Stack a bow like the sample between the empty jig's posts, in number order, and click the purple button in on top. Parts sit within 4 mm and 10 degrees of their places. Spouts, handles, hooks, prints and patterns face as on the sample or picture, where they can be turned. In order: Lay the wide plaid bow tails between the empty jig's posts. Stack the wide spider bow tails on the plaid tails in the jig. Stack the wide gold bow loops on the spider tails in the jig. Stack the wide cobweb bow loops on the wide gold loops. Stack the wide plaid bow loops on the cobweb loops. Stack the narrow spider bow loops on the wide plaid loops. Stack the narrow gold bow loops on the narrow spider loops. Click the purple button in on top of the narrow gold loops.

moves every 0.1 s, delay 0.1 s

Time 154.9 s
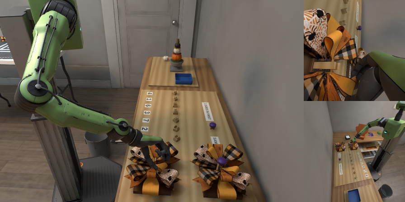C533 R506658394544576452570504571045t515517624i524577626m506577625r490540566e413573385

R505471498495507506500
R509472496494511503500
R514476491495515498500
R517481487497516493500
R518486485499517491500
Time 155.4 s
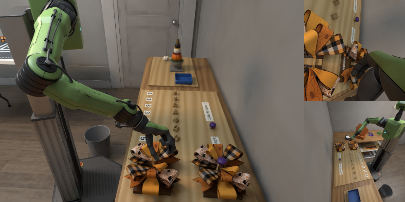C533 R510644391532573440581512557053t515513624i524581626m507581625r490540566e422561382

R518490486501517491500
R518494489502517492500
R519496492503516492500
R520499496505516493500
R522501500507516494500
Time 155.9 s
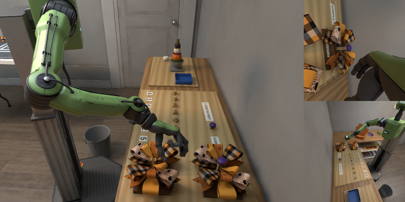C533 R520640385522572434596497528053t515513624i524581626m507581625r490540566e420578388

R523505505508516495500
R526506508510515496500
R528508514511514496500
R531508520513513497500
R534509527513512498500
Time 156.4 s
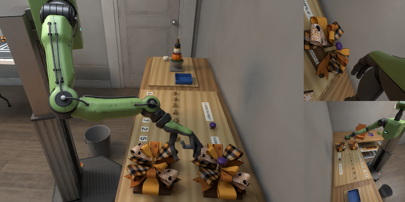C533 R531644390511581442599488502053t515513624i524581626m507581625r490540566e431598405

R536508532514510499500
R536507536514508499500
R535505538514506500500
R534502540513504500500
R533500541512503500500
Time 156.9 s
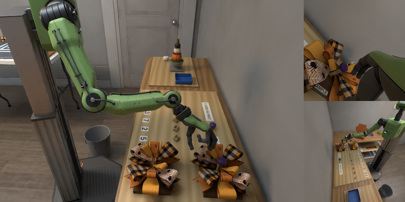C533 R549649408504593463598489484053t515513624i524581626m507581625r490540566e451604426

R532498542511502500500
R531496543511502501500
R530493544511501501500
R528491544510500501500
R526489545509499501500
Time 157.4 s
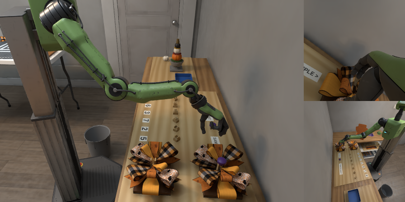C533 R565647430502598482598494479053t515513624i524581626m507581625r490540566e468598443

R525488545509499501500
R522487542508499501500
R518487537507499500500
R514489531506499500500
R511491526504499501500
